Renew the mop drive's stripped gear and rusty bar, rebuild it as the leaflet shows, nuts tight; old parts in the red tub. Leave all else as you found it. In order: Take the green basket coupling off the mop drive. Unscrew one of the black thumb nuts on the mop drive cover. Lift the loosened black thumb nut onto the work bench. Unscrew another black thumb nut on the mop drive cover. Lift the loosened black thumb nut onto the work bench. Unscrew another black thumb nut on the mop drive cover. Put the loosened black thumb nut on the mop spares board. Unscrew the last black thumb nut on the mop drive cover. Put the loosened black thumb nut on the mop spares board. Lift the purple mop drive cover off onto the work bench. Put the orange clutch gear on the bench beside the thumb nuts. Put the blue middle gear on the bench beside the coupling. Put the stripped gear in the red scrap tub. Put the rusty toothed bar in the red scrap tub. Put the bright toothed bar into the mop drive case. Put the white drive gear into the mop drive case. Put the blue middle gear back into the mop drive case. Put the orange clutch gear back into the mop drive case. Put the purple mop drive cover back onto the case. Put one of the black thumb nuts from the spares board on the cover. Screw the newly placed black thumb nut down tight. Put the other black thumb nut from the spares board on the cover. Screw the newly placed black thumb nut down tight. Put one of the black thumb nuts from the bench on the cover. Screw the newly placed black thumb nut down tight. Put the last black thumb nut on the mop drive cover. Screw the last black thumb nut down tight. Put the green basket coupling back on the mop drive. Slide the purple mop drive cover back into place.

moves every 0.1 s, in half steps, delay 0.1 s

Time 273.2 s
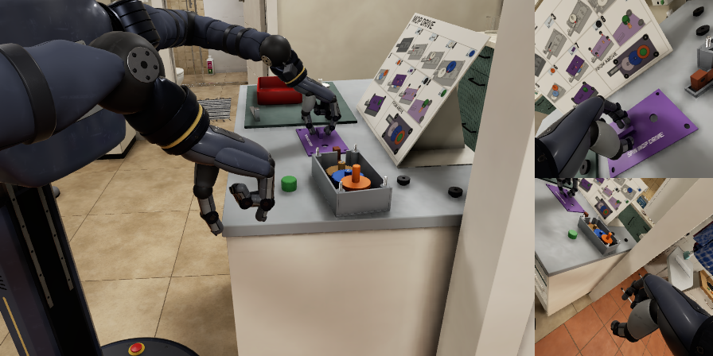C526 R486568358500600500590500543027t515517624i515575625m506543574r490541566l479539559e412518286 L526592500500600500400500490022t515472624i524435625m506435625r490460566l478461559e441536550

L500460500
L500436500
L500424500
L500436500e504506500
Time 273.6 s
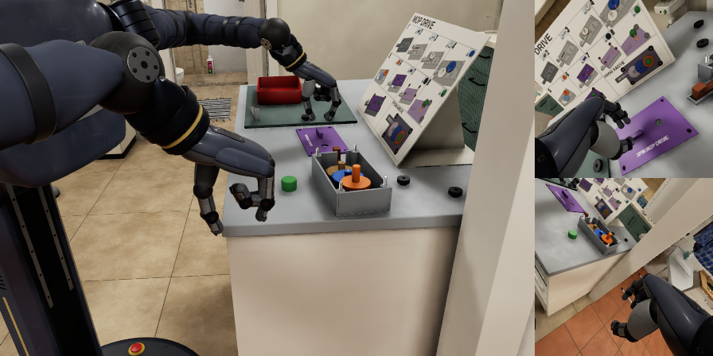C526 R486568358500600500590500543027t515517624i515575625m506543574r490541566l479539559e412518286 L526582500500600500400500490022t515472624i524435625m506435625r490460566l478461559e440536550

L500456500
L500480500
hold
hold
